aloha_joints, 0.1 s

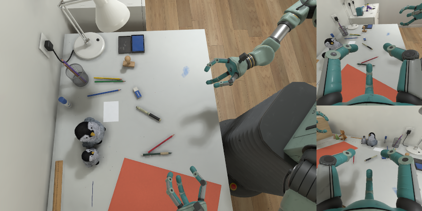R joints 82 39 -111 127 -30 -32 -121, 455 57 220, 41 90 -12, 78 -41 -48, 67, tips 0 -46 147, 35 20 147, -34 20 147. L joints -35 42 68 126 -91 82 -127, 313 434 259, 80 -52 -31, -39 -83 39, 67, tips 0 46 147, 34 -19 147, -34 -19 147. Torso joints 306. Camera 391 480 962, 19 -24 -95, -75 -66 2
[-0.605, 0.725, 1.191, 2.202, -1.590, 1.436, -2.216, 0.47, 0.000, 0.046, 0.147, 0.034, -0.019, 0.147, -0.034, -0.019, 0.147, 1.428, 0.673, -1.929, 2.209, -0.522, -0.559, -2.110, 0.47, 0.000, -0.046, 0.147, 0.035, 0.020, 0.147, -0.034, 0.020, 0.147, 0.306]

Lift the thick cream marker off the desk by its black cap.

[-0.588, 0.805, 1.118, 2.131, -1.542, 1.478, -2.132, 0.40, 0.000, 0.044, 0.146, 0.030, -0.017, 0.146, -0.030, -0.018, 0.146, 1.401, 0.546, -1.927, 2.207, -0.232, -0.780, -2.078, 0.37, 0.000, -0.041, 0.146, 0.024, 0.015, 0.145, -0.025, 0.014, 0.145, 0.306]
